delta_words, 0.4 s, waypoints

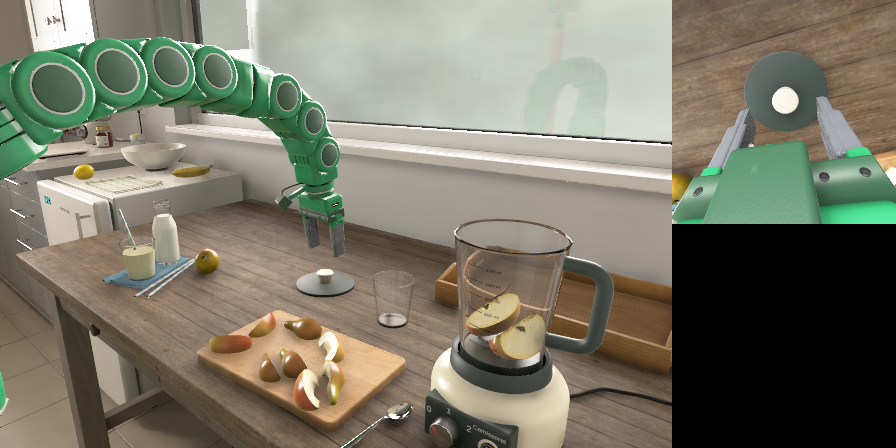R -29 366 1035, 9 99 9, 69 0 -72, 71. Camera 460, -1 29 96, 100 2 0

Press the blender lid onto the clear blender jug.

R left 1 down 7 near 2 tipaway 0
